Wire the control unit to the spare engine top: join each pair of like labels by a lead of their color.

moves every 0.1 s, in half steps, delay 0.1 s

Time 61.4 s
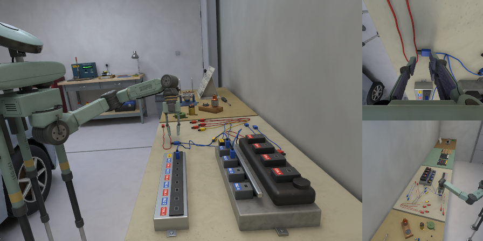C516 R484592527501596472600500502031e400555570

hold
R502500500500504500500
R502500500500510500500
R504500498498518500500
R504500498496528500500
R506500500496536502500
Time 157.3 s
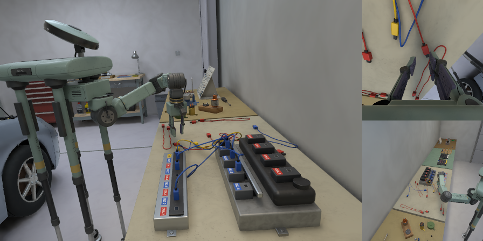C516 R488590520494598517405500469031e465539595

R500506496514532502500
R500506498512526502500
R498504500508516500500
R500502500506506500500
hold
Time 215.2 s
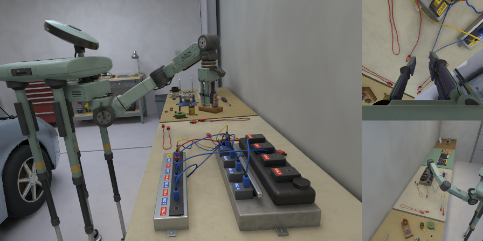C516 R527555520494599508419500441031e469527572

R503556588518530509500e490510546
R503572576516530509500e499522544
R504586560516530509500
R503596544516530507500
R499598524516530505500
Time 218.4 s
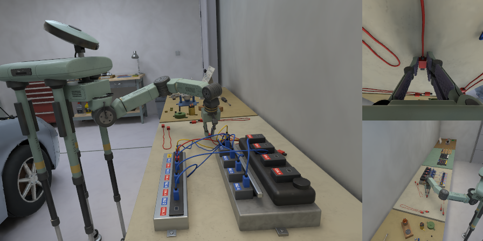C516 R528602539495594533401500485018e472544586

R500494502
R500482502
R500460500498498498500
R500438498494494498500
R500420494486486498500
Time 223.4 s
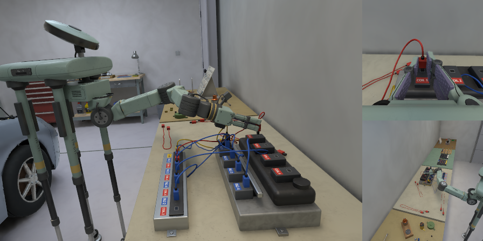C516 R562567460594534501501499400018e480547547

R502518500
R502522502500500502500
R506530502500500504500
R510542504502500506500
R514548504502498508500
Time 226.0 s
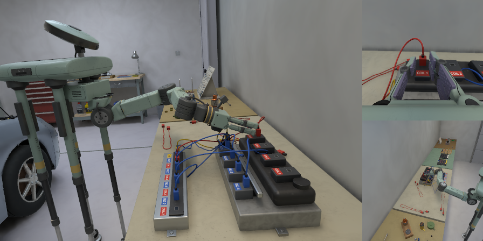C516 R556566460593538502503498400031e480547547

R458420497499482526500
R472408497499478530500
R482400497497476530500
R488402508495474530500
R489406524493472528500
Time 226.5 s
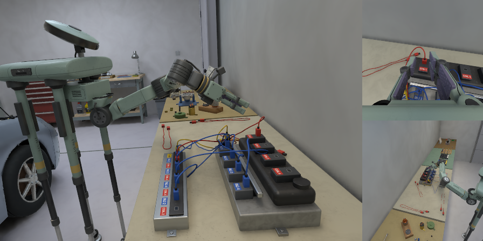C516 R548543460578560518523499403031e474534531

R490426548493472526500
R490458570491472524500
R493488588491472522500
R495510594489470522500
R495522592489470520500
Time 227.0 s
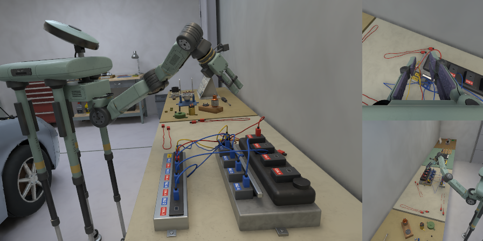C516 R546534481554579530549499413031e470527529

R495528592489468520500e512502550
R497530590489468518500e506492554
R499532592487466518500e500484560
R499532592487466516500e498486562
R497534592487466516500e500492562
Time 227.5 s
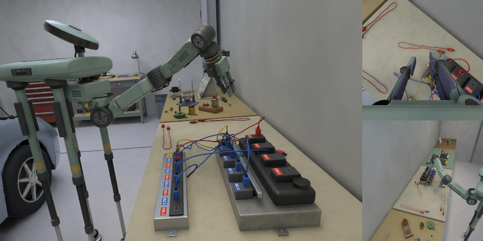C516 R545541502535588533570499429031e471525545

R497534586488468514500e500498558
R499530578486466512500e500500552
R500524560488472510500e499502538
R501516540492480506500e499502524
R499510522496488504500e500502512
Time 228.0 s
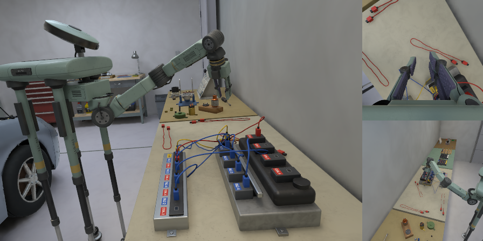C516 R545548520518594530586500449031e471526557

hold
hold
hold
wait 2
B507497500
B520491500
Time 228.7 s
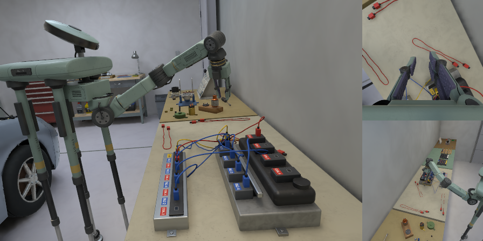C516 R545549521517594530587500451031e472526557

B535485500
B546480500
B553477499
B557475500
B556476500
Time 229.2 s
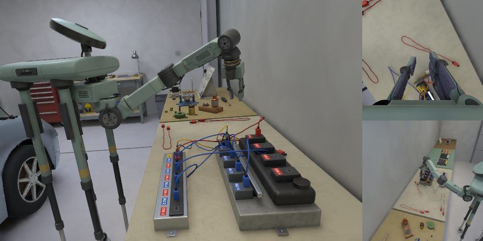C516 R562548506517594530587500451031e492526540

B549479500
B540483500
B528488500
B514494500
hold
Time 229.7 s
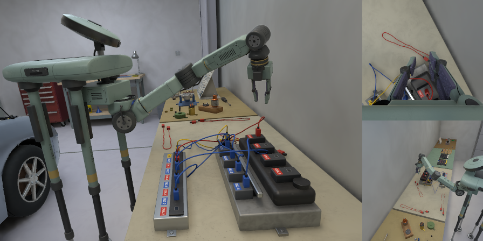C516 R581549491516594530587501451031e507526527

hold
hold
hold
hold
hold
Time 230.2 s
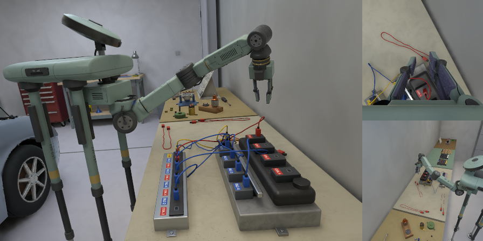C516 R580549491517594530587500451031e507526528

R500506500496494502500
R502514500492488504500
R504528500488480506500
R504538500482474507500
R504546500478470509500
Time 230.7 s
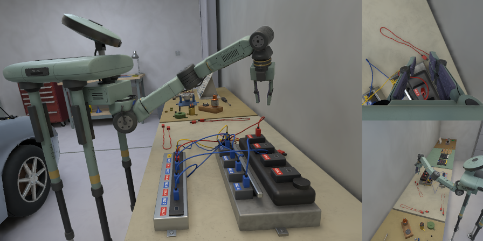C516 R581554491510597523593500463031e509529528

R504548502478468507500
R502550500478468505500
R502550500478468505500
R502550502476468503500
R502550502476468501500
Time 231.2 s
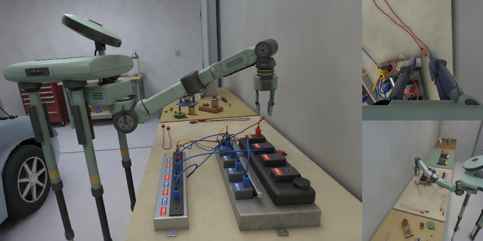C516 R582567491500600505600500491031e511537536

R502548502478470501500
R502550500476470501500
R500550500476470497500
R500550502476468497500
R500548502478468495500
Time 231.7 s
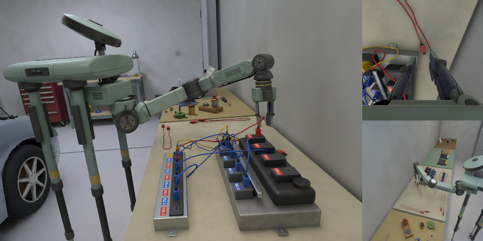C516 R582580491503599484598500519031e511547552

R500550502478468495500
R498546502478472493500
R498538504482476493500
R498526502488482496500
R500516500492490498500
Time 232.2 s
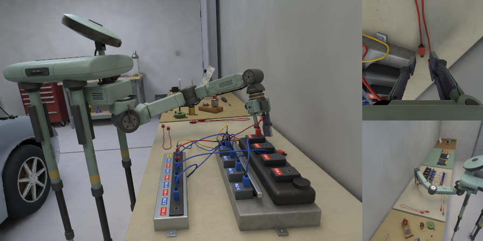C516 R581590492513595471591500540031e506557566

R500510500
hold
hold
hold
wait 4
R488510510500500500495
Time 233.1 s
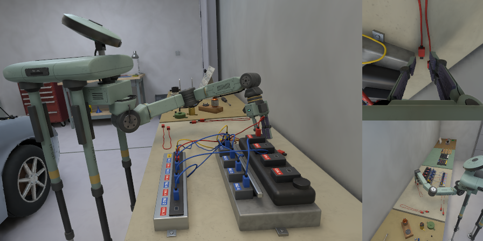C516 R581591492514594469590500543031e506558567

R477520517502502500500
R471526521
R473526517500502500500
R482530511
R494530504
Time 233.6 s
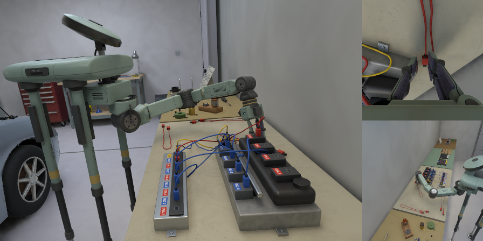C516 R576597496515594469591500542026e502562574

R500524502
R504516502
R512508504
R518502505
R518502495
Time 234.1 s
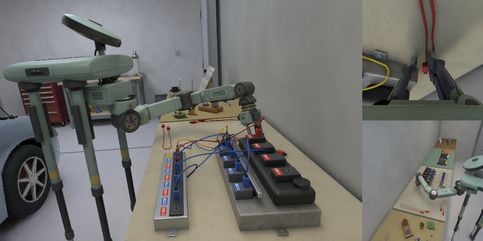C516 R577601497514594469591500542026e502563574

R515502484
R511502476
R509504476
R507504484
hold
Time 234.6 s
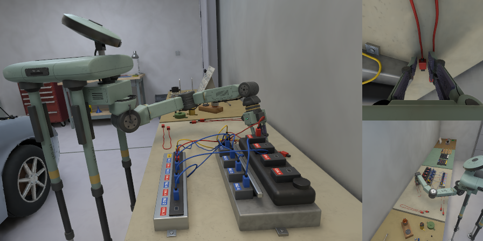C516 R580601493514594469591500542026e505563569

hold
R500502500
R500502500500500500497
R500502498
R500502496
hold
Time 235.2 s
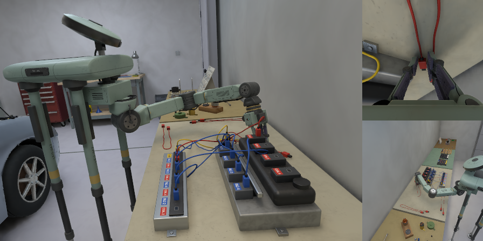C516 R580602492514594470591500542023e505563569

hold
hold
hold
R500500500500500500477
hold
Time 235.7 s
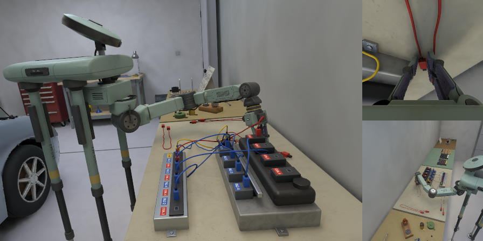C516 R580602492514594470591500542023e505563569

hold
hold
hold
hold
R502498500
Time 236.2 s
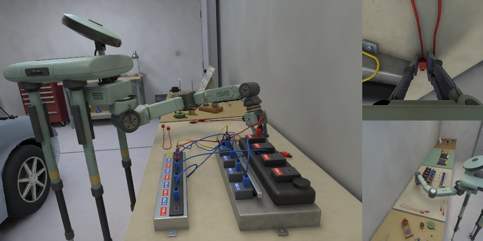C516 R580602492514594470591500542018e505563569

R500490500
R500476500500502500500
R500460500502508502500
R502446502508516502500
R502438500514526504500
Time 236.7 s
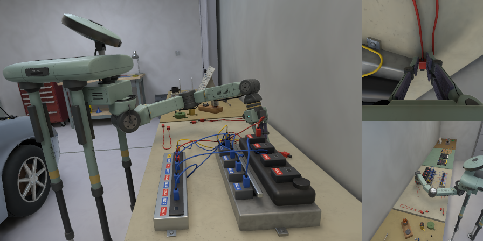C516 R580596492512595470592500538018e506558566

R502436500516530505500
R502436498518534505500
R502436498518534503500
R500436498520534503500
R500436498520534501500
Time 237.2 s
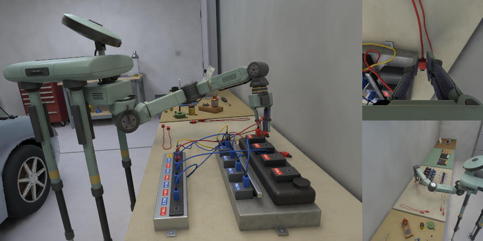C516 R581577492501599484600500508018e510546552

R500436496520534501500
R502438494518534499500
R500436492520534497500
R500438488520534495500
R501438482520534495500
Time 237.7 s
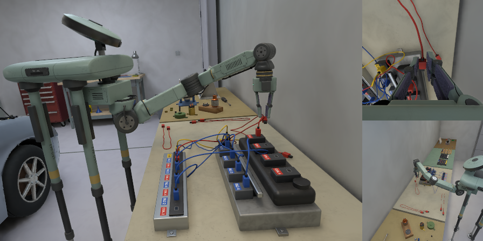C516 R581562491500600499598500480018e511534535

R501440478520534495500
R499442470520534493500
R499450462518532491500
R500458452518532489500
R500470446518532489500
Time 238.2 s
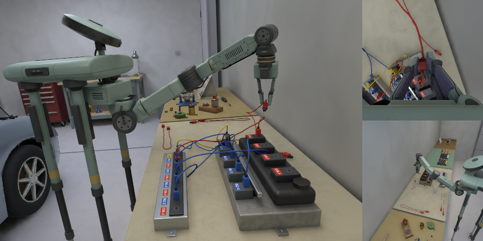C516 R581547482510598516586500450018e508526517

R500482438516534489500
R496488436516534487500
R492490436517534485500
R488486438515532484500
R486484442515532484500
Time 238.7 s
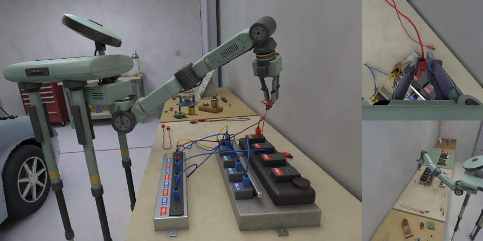C516 R579543466528593526567500426018e505523509

R482482443513532482500
R476478443513532480500
R472476447511530480500e494488510
R470474449511530478500e498494514
R468480453509530478500e501496516
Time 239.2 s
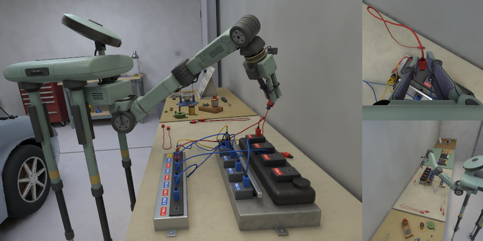C516 R574538452548584525546500411018e503520511

R466484453509530476500e499496518
R465498455509528476500e505506518
R467520459509526474500e517522523
R473540465507526474500e527536531
R481556477505524472500e533550537
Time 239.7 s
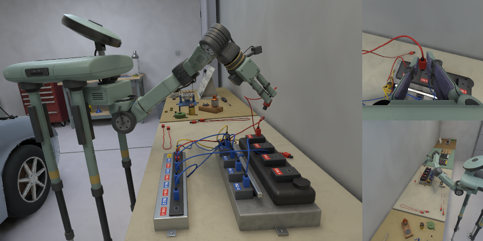C516 R565538441571568516522500402018e506523517

R486562488503522470500e527548543
R492566494503520468500
R494564498503518468500
R496560500503512470500
R498552500501508474500
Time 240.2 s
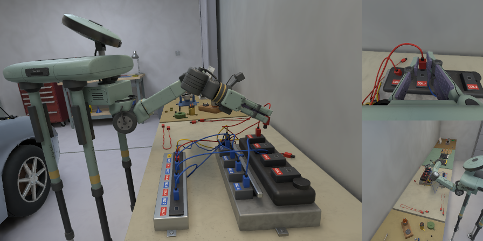C516 R562554438589545503504500400018e511532527

R498534500501504484500
R498518500500502492500
R500508500
hold
hold
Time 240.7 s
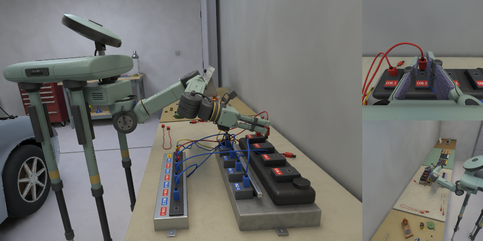C516 R562561438594535501501500400018e511534528

hold
R500506502500500498500
R500514504502500498500
R500520502
R500520500
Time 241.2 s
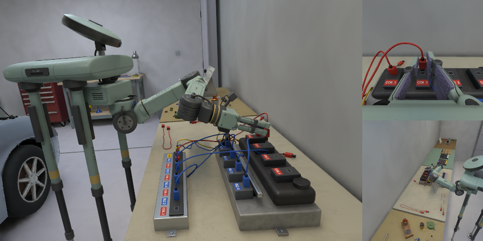C516 R562563439594534501501501400018e512535528

R500518500
R500516500
R500516500
R502520500
R506526502500500504500
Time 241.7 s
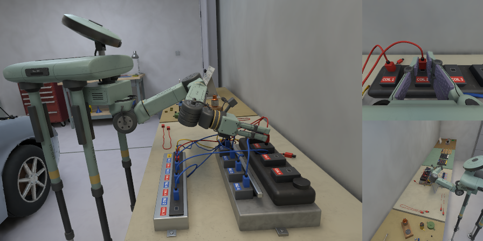C516 R562568438594534501501500400018e513537527

R510536504502500506500
R514540506504500508500
R516546507
R516542507504498508500
R516540507
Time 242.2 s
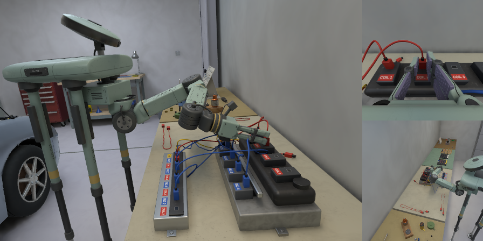C516 R562570438594534500500500400019e513539528

R510524504504498508500
R504508502502500504500
R502498502502500500500
R500490500
R500490500500500498500
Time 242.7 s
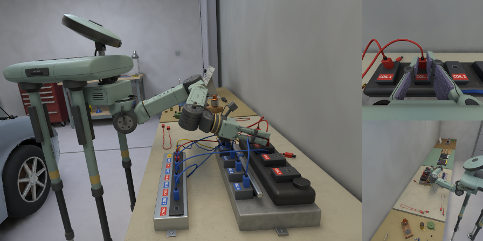C516 R562570438594535501500500400018e513539528

hold
hold
R498498500500500500500
hold
hold
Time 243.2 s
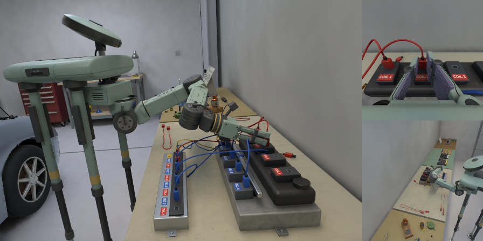C516 R562570438594535501500500400018e513539528

hold
R500500500500500500500
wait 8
R500498500500500500513
R498494500500500498500
R498492502500500496500
R498496502
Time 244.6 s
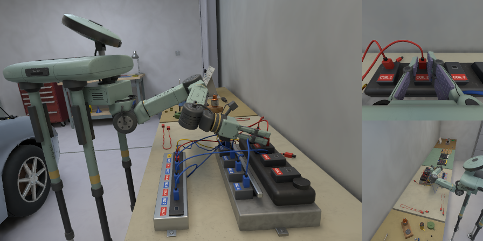C516 R562569438594534501500501400028e513538528

hold
R500500500
R496498500
R490496500
R480492499500500504500
R466484499500498514500
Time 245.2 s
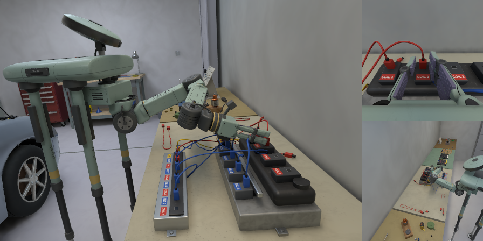C516 R561569439594534501500501400031e513537528

R460472499499496524500
R460462499499494532500
R466454499499492536500
R474446497499492538500
R482442497499490538500
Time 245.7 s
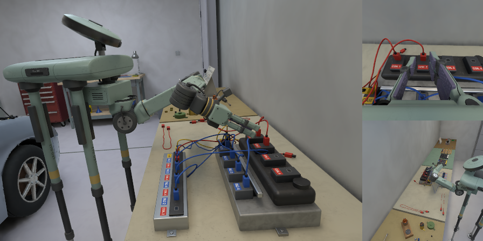C516 R551558438580559505506500400031e511534524

R488440500497488538500
R494442502495486536500
R502438508495484536500
R507446518495482534500
R513456532493480534500e486476486
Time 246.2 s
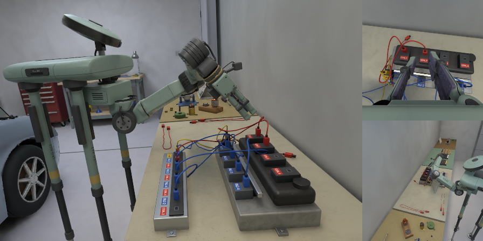C516 R550542440555583511519500402031e508528516

R519472543493478532500e484472499
R524488551491476530500e486472514
R528500553491476526500e489480518
R530508553491474526500e491488518
R532510553489470526500e496494514
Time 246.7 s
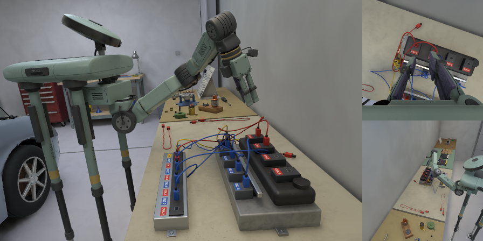C516 R555539451531594512536500407031e505522518

R534512551487468524500e500498512
R536514549487468520500e500500510
R536514547487468518500e502502506
R537514545487468516500e506506504
R539514545487466516500e506508502
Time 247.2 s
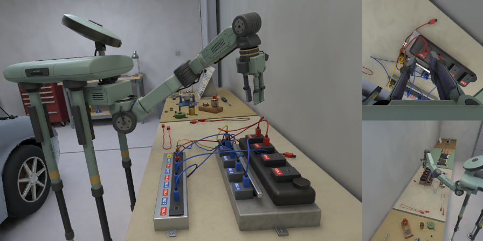C516 R564542464509599507561500421031e505523520

R541516543488466514500e506510498
R543518541488464512500
R543522537488464510500
R543526535488464508500
R541530529490464506500
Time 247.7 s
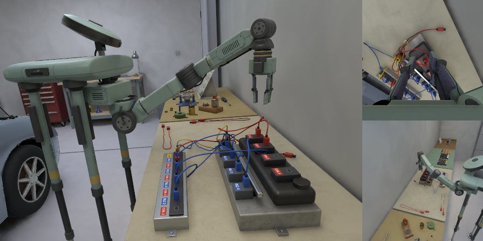C516 R575547475497600496583500444031e508527519

R539536525490462506500
R537540517490462504500
R538544513490460504500
R534544505490462502500
R532548501492462500500
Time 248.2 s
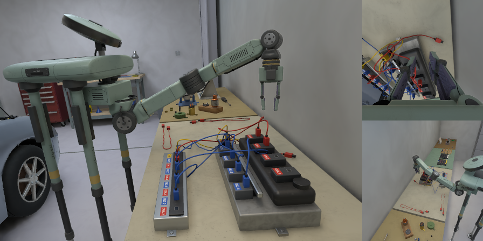C516 R585559480496599484598501479031e511534522

R530550499492462500500
R528550497492462500500
R528550493492462500500
R528552491494460500500
R526550491496462498500
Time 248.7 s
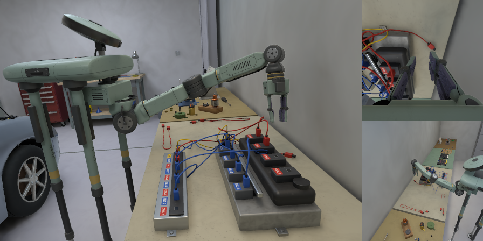C516 R592570479502597477599500510031e514540529

R524550489496460498500
R520550489496460498500
R516554489496460498500
R512554488496462498500
R506548492496464498500
